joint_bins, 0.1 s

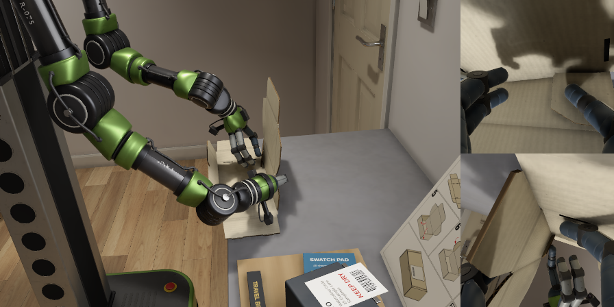R joints 11 5 48 -66 54 -81, 519 -102 818, 28 83 -48, -91 7 -40, 62, tips 0 -21 147, 12 31 149, -12 86 140. L joints -32 -4 84 -39 -67 -59, 486 36 830, 36 -30 -88, 40 90 -14, 58, tips 0 37 145, 12 -38 146, -12 -38 146. Torso joints 763. Base. Camera 454 -1041 1423, -3 88 -47, 100 -2 -9

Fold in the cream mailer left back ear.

128 128 127 128 128 128 137 128 128 128 128 128 128 128 128 128 128 128 128 128 128 128 117 128 128 128 128 128 128 128 128 128 128 128 128 128
